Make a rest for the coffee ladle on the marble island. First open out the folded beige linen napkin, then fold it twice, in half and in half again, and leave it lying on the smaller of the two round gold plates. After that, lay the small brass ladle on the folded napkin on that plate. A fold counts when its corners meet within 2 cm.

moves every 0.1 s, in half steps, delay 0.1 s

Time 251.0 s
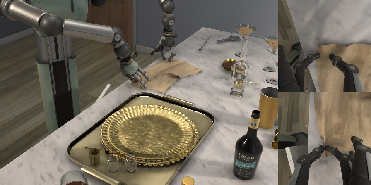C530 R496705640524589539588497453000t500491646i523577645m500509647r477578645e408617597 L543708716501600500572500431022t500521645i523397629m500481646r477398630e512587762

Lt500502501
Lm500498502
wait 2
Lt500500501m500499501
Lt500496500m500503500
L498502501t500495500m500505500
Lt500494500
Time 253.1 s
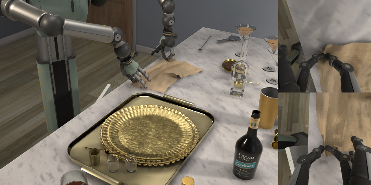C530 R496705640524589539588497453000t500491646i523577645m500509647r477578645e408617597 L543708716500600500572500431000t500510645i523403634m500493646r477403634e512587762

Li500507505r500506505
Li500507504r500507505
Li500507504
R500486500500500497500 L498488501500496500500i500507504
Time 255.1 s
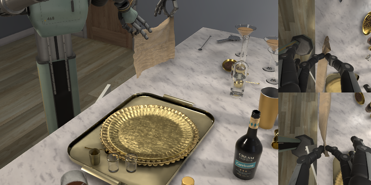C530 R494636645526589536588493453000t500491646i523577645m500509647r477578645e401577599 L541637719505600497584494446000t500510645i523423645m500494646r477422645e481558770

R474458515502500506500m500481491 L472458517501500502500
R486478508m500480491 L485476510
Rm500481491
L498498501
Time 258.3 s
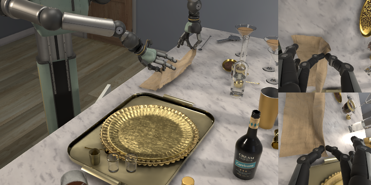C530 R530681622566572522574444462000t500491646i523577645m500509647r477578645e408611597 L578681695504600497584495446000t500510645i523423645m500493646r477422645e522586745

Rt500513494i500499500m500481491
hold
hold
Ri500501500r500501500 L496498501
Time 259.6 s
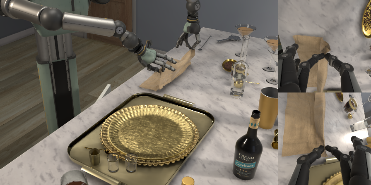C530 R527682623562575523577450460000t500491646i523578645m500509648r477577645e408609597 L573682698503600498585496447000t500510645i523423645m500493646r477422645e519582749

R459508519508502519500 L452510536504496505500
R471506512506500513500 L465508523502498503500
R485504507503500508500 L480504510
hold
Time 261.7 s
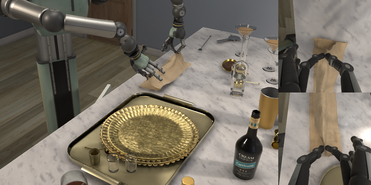C530 R512696631540586533586477455000t500491646i523577645m500509648r477577645e410614600 L554696710500600500588500453000t500510645i523423645m500493646r477422645e514579756

R479538512506498511500 L470540514
R480532510503498508500 L476536511500498500500
R483524508502500506500 L480526510
R489512506 L488514507
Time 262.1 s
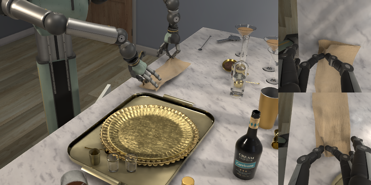C530 R509704633534587536588485455000t500491646i523577645m500509648r477577645e412618602 L549704713500600501589500455000t500510645i523423645m500493646r477422645e515580756

R494502502
hold
hold
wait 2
L497498500
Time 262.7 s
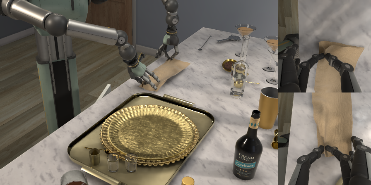C530 R508705634533587537588486454000t500491646i523577645m500509648r477577645e412618602 L548706714500600500589500455000t500510645i523423645m500494646r477422645e515581756

hold
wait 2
R502498499499502496500 L498500501
R506498495497502492500 L498502504
R509500493495500491500 L498504504
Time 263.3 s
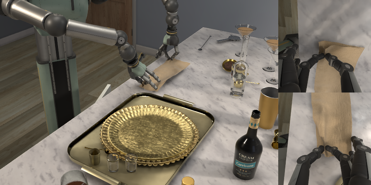C530 R509705633535587535587483454000t500491646i523577645m500509648r477577645e411619601 L548706714500600500589501455000t500510645i523423645m500494646r477422645e515581756

R511500494497500492500 L500502503
R506502495 L500502503
R502500499499500498500
hold
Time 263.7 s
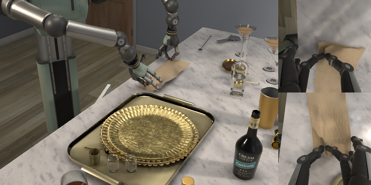C530 R511705632538586534587480454000t500491646i523577645m500509648r477577645e411619601 L548707714500600500589500455000t500510645i523423645m500494646r477422645e515581756

R498498501
hold
hold
Rt500513494 L497500500t500478488
Rt500506496i500507497m500490494r500507496 L497502500t500487493i500493497m500520488r500493497
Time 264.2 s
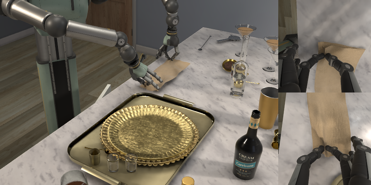C530 R512705632538586534587479454000t500491646i523577645m500509648r477577645e411619602 L548707714500600500589500455000t500510645i523423645m500494646r477422645e515581756

R496498501t500492498i500517490m500505498r500517490 Lt500504498i500486492m500498497r500486492
Rt500483499i500518489m500516499r500517490 L497502502t500516500i500479487m500482500r500482489
Rt500481500i500514491m500518501r500513491 Lt500518500m500479501r500486491
R495498504t500486500i500512491m500514501r500511492 L496500501i500489492r500489492
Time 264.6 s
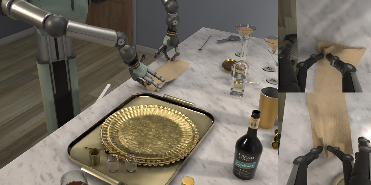C530 R511705632538586534587479454023t500479645i523595635m500520646r477594636e411619602 L548708714500600500589501455022t500521645i523403634m500481646r477405635e516582756

R494498502t500493500m500506500r500508493 L494498502t500507500i500494495m500492501r500492494
R494498502 Lm500498500
L494496502
R494496502r500504496
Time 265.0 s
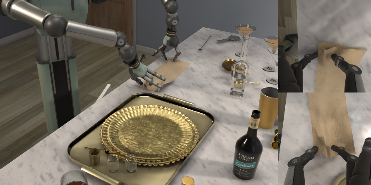C530 R511705632538586534587479454036t500472645i523602629m500526646r477599632e411619601 L548708714500600500589500455036t500527645i523398630m500474646r477397629e515582756

R496492501r500504496 L497492502
R497486500 L498486501e494500505
R497476500 L498476501e491496507
R497468500 L497468500
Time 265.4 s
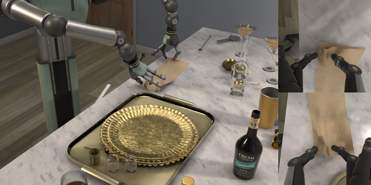C530 R511703632538586534587479454036t500472645i523603629m500526646r477599633e410618600 L548705715500600500589500455036t500527645i523398629m500474646r477397629e514581757

R499464498 L500462500
R500466500r500504496e504476505 L500466500
R500476500 L499478498
hold
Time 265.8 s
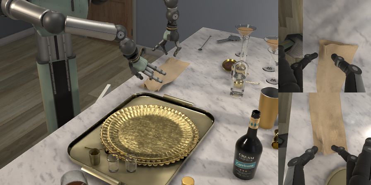C530 R511696632538586534587479454036t500472645i523603629m500526646r477598633e410614600 L548699714500600500589500455036t500527645i523398629m500474646r477397629e511577758

hold
Rr500504496
R497498500499500498500 L500498500499500498500
R509496493498500494500 L509498495496502495500
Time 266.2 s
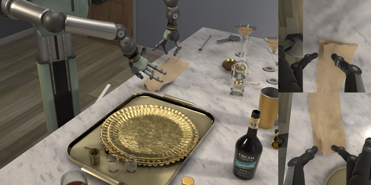C530 R512696632538586533587479454036t500472645i523603629m500526646r477598633e410614600 L548699714500600500589500455036t500527645i523398629m500474646r477397629e511577758

R524496486494500487500 L521498488495504494500
R541498478491500479500r500504496 L535502477493508491500
R552502469487500474500 L546510471494512489500
R549518469487500474500 L543522474497508492500
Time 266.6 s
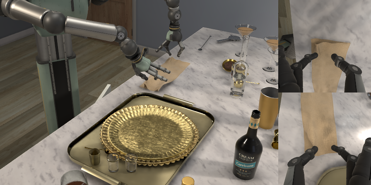C530 R521696627550582528583464457036t500472645i523603629m500526646r477598633e411616601 L556700710506600496586493450036t500527645i523398629m500474646r477397629e514580757

R537532476490500480500r500506494 L532532480
R519532488494500489500 L514528492
R499522498r500504496 L498520504
R481510508502502503500r500504496 L486508514
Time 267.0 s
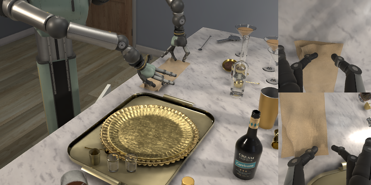C530 R526703623557578525579455459036t500472645i523603629m500526646r477599632e412622603 L561706707507600495586492449036t500527645i523398629m500474646r477397629e517586755

R469502512506502508500 L476500519
R461500518507500512500r500504496e499488496 L473496524
R457502516507500515500 L471498528
R455502517508500517500 L469500532
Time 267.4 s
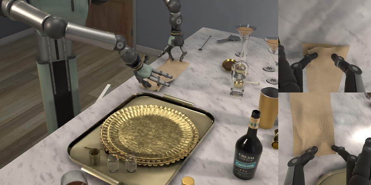C530 R519704626550582528582464456036t500472645i523603629m500526646r477598633e410620600 L556706712507600495586491449036t500527645i523398629m500474646r477397629e515582756

R454502519509500518500 L470498534
R452500520509498518500r500504496 L469498532
R454500519508500517500 L469496529
R463494514506500513500 L476490521
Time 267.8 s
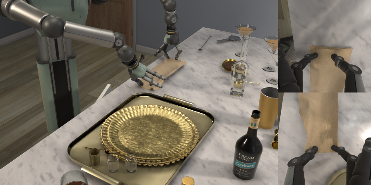C530 R509705630540585534586478454036t500472645i523603629m500526646r477598633e408619598 L550706719507600495586491449036t500527645i523398629m500474646r477397629e511577758

R476482511503500508500 L483482514
R491468507r500504496 L493468501
R501460504 L501456489
R508460507 L507458479
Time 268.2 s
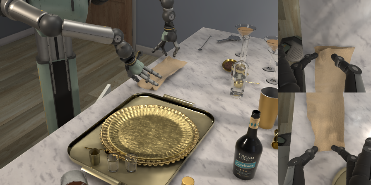C530 R507699632537586535587482454036t500472645i523603629m500526646r477598633e408616597 L548700719507600495586491449036t500527645i523398629m500474646r477397629e507572759

R508468507 L504468476
R505480506r500504496 L502482486
L499492496
hold
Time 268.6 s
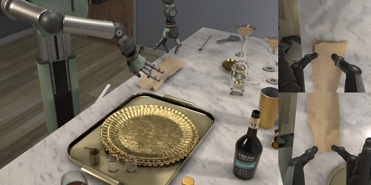C530 R508695633537586535587482454036t500472645i523603629m500526646r477597634e409614598 L549696716507600495586491449036t500527645i523398629m500474646r477397629e507571759

hold
R498516501e510502510
R502532503499498498500r500504496e515512516
R505540503
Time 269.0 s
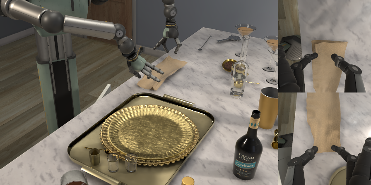C530 R509698633537586535587481454036t500472645i523603629m500526646r477597634e410614599 L549696716507600495586491449036t500527645i523398629m500474646r477397629e507571759

R504540502499500498500
R504526499498500497500
R508510494496500495500r500504497
R517500486495500491500
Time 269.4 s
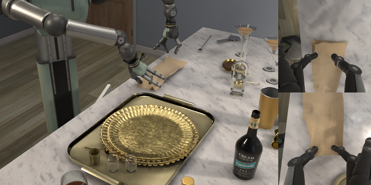C530 R511705633538586534587479455036t500472645i523603629m500526646r477597634e411619601 L549696716507600495586491449036t500527645i523398629m500474646r477397629e507571759

R528496483494500487500
R537496479492500483500r500504496
R540496476491500479500
R540494476490500477500r500504497
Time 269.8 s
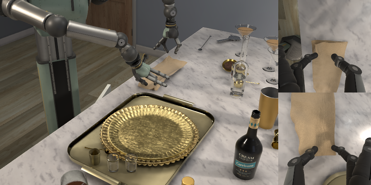C530 R519704628548583529584466457036t500472645i523603629m500526646r477599632e412620602 L549696716507600495586491449036t500527645i523398629m500474646r477397629e507571759

R539494475491500479500r500502498
R538494477491500479500r500503497
R534494478492500481500
R526494482493500485500
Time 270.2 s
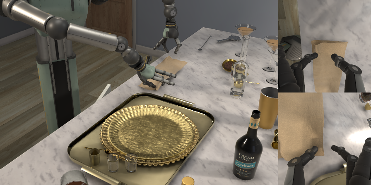C530 R528703623560576524578452460036t500472645i523603629m500526646r477602630e412623604 L549696716507600495586491449036t500527645i523398629m500474646r477397629e507571759

R517488486496500488500
R503470498e501484494
R491456505501500502500
R473456514504502512500
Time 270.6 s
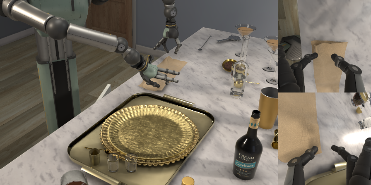C530 R531698621563574523576448461036t500472645i523603629m500526646r477602629e412620602 L549696716507600495586491449036t500527645i523398629m500474646r477397629e507571759

R457468523509502521500
R447484529511500524500
R444498529511500524500
R445504528510500523500
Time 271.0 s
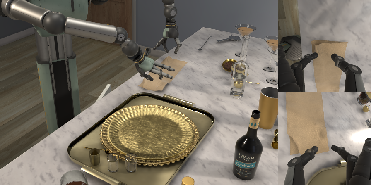C530 R520694627551581528583464457036t500472645i523603629m500526646r477602629e410615600 L549696716507600495586491449036t500527645i523398629m500474646r477397629e507571759

R451506526509500521500
R465504520505500516500e507492509
R477502513503500510500e507490509
R488500507
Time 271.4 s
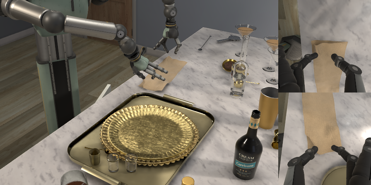C530 R513696631541586532586476455036t500472645i523603629m500526646r477602629e410613599 L549696716507600495586491449036t500527645i523398629m500474646r477397629e507571759

R494498502501500502500
hold
hold
R481488495500496503500
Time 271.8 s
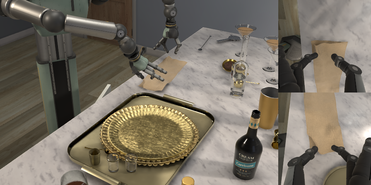C530 R512696631540586533586477455036t500472645i523603629m500526646r477602629e410613599 L549696716507600495586491449036t500527645i523398629m500474646r477397629e507571759

R460474485498494507500 L496498498
R441460473493492511500 L489494486500498500500
R422452465491488515500 L481492469501496502500
R412448460492486516500e468440472 L470490449502494503500
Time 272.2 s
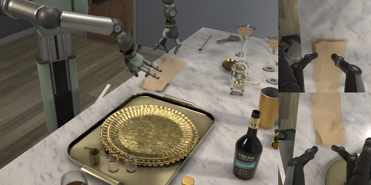C530 R501689626531590531590482461036t500472645i523603629m500526646r477602629e405605593 L548696712507600495587492451036t500527645i523398629m500474646r477397629e508572758

R409448459494486518500e466434476 L464488432502490503500e527530486
R405456460491488517500 L459486423502488503500
R401464461488490514500 L456486418502488506500
R399472462489490509500 L454484416502490506500
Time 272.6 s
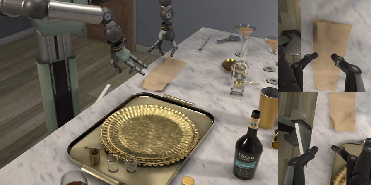C530 R480679617518595527595490470036t500472645i523603629m500526646r477602629e394593586 L540693696504600498590496458036t500527645i523398629m500474646r477397629e514579755

R395480461489492509500 L453486415502490506500
R398484461489492509500e438464473 L457490417502490503500e550582460
R404486466489494506500e440466479 L461494421502490503500e550598453
R430490476491496505500 L471498444501492502500e536592464
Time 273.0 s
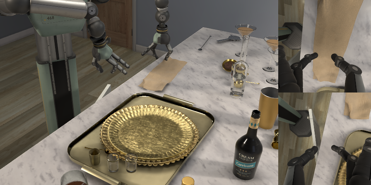C530 R459676609513597520597492476036t500472645i523603629m500526646r477602629e379586579 L531691678501600500593499464036t500527645i523398629m500474646r477397629e525595746

R462494487 L483500472e518568481
R481496495500498503500 L493498488500498500500e510544490
R483496498500498503500 L494498492500498500500e507530489
R481496495498498501500 L492500493500498500500e505506491
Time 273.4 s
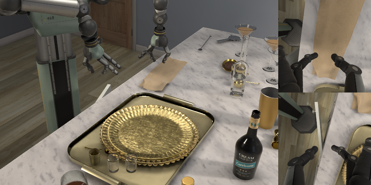C530 R453675607510598518597494477036t500472645i523603629m500526646r477602629e375584578 L529692673500600500594500467036t500527645i523398629m500474646r477397629e527605743

R479496493 L491500489e506496485
R479496493498500501500 L489498486500498500500e508484484
R481498495497498502500 L489498486e505468478
R482498496 L492498486e504456476
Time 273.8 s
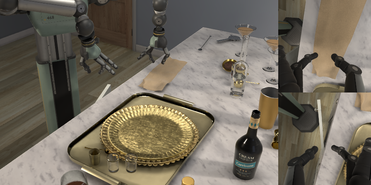C530 R449675605509598516597494478036t500472645i523603629m500526646r477602629e372583577 L527692670500600501595500468036t500527645i523398629m500474646r477397629e528602739

R482496496 L493500488497498500500e501460479
R481494495497500500500 L493500488e501466479
R481496495 L491498489500498500500e503472478
R470496491497498502500 L487500480500498500500
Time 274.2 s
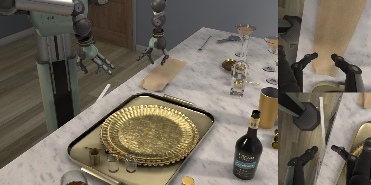C530 R446674604509598515598494479036t500472645i523603629m500526646r477602629e369582576 L526692667500600500595500469036t500527645i523398629m500474646r477397629e529595735

R437492478492496503500 L478504449500494500500
R407486466489494506500 L468508424500492500500
R393486457489492506500e424474494 L458510411500490500500
R391486459489492506500 L458508411497490500500
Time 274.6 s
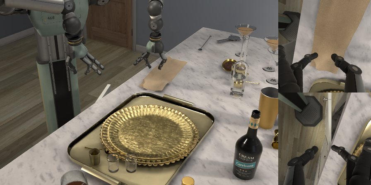C530 R429672597505599509599497483036t500472645i523603629m500526646r477602629e356578575 L520695652501600501597500475036t500527645i523398629m500474646r477397629e530582714

R399484465488494507500 L462508420497490500500
R411486471488494507500 L470508432498492501500
R434490478491496505500e451484506 L477506452498494501500
R456494486495498504500e469480509 L485504468
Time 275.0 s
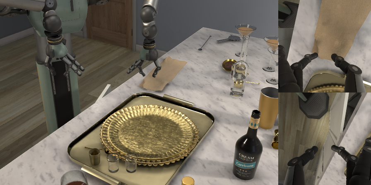C530 R410670590501600501599499487036t500472645i523603629m500526646r477602629e340574575 L513697637500600500598500481036t500527645i523398629m500474646r477397629e527580695

R478496495e488486507 L493500485
hold
hold
hold
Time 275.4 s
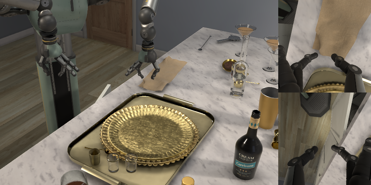C530 R407669589500600500599500488036t500472645i523603629m500526646r477602629e338572576 L512697635500600500598500481036t500527645i523398629m500474646r477397629e527580693

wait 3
R498500501
hold
hold
L498510504500504500500
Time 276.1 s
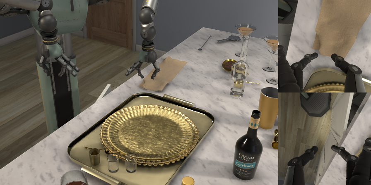C530 R407670589500600500599500488036t500472645i523603629m500526646r477602629e339573576 L512697635500600500598500481036t500527645i523398629m500474646r477397629e527580693

L499524506500510500500
L499532508500512500500
L499534508502512499500
L498528504500508500500
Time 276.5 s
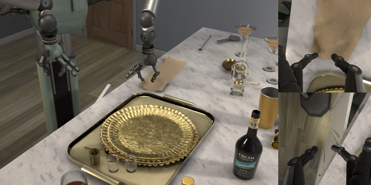C530 R407670589500600500599500488036t500472645i523603629m500526646r477602629e339573576 L513704636500600500596500473036t500527645i523398629m500474646r477397629e528582691

L497520502
L497510502
L498504501
hold
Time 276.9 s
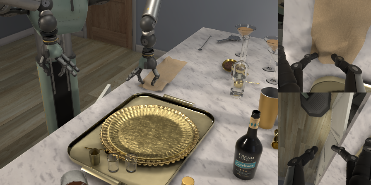C530 R407670589500600500599500488036t500472645i523603629m500526646r477602629e339573576 L513707636500600500596500472036t500527645i523398629m500474646r477397629e528584690

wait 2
Lt500497500m500503500
Lt500496500m500504500
Lt500496500m500504500
Lt500496500m500504500
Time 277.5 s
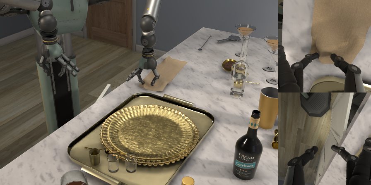C530 R407670589500600500599500488036t500472645i523603629m500526646r477602629e339573576 L513707636500600500596500472030t500524645i523398629m500477646r477397629e528584690

Lt500496500m500504500
Lt500496500m500504500
Lt500496500m500504500
Lt500496500m500504500
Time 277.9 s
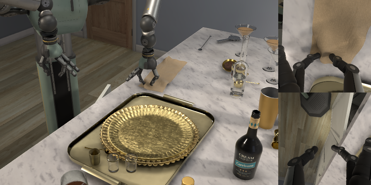C530 R407670589500600500599500488036t500472645i523603629m500526646r477602629e339573576 L513707636500600500596500472021t500520645i523398629m500482646r477397629e528584690

Lt500496500m500504500
Lt500496500m500504500
Lt500496500m500504500
Lt500496500m500504500
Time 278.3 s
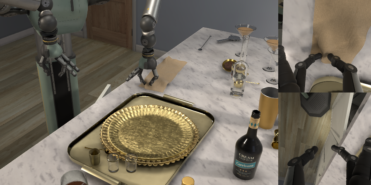C530 R407670589500600500599500488036t500472645i523603629m500526646r477602629e339573576 L513707636500600500596500472012t500516645i523398629m500486646r477397629e528584690

Lt500496500m500504500
Lt500496500m500504500
Lt500496500m500505500
Lt500496500m500505500
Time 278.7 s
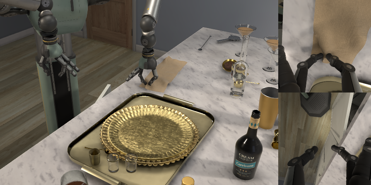C530 R407670589500600500599500488036t500472645i523603629m500526646r477602629e339573576 L513707636500600500596500472003t500512645i523398629m500491647r477397629e528584690

Lt500496500m500505500
Lt500496500m500505500
Lt500495500m500506499
Lt500494500m500507499
Lt500495498m500509497
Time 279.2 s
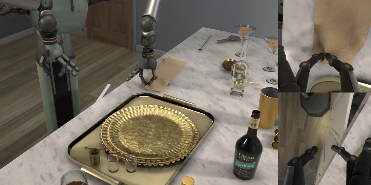C530 R407670589500600500599500488036t500472645i523603629m500526646r477602629e339573576 L513707636500600500596500472000t500510646i523398629m500492649r477397629e528584690

Lt500486493i500504504m500522489r500503502
Lt500478488i500506505m500534479r500506505
Lt500475486i500506505m500537476r500506505
Li500506505r500506505
Li500506505r500506505
